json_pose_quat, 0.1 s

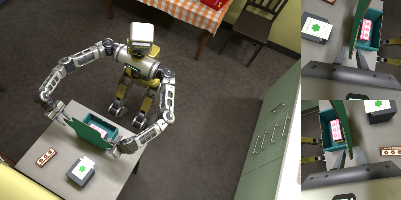R 592 -160 171, -1 57 -82, 100 1 -1, 34. L 590 147 170, 0 -57 -82, -100 -1 0, 34. Base. Camera 926 419 1435, -49 -15 -86, -47 88 11
{"right": {"position": [0.592, -0.160, 0.171], "rotation": [0.215, -0.673, -0.676, -0.210], "gripper": 0.034}, "left": {"position": [0.590, 0.147, 0.170], "rotation": [0.213, 0.677, -0.672, 0.211], "gripper": 0.034}, "base": [0.000, 0.000, 0.000]}

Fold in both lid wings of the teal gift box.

{"right": {"position": [0.593, -0.160, 0.171], "gripper": 0.006}, "left": {"gripper": 0.007}}
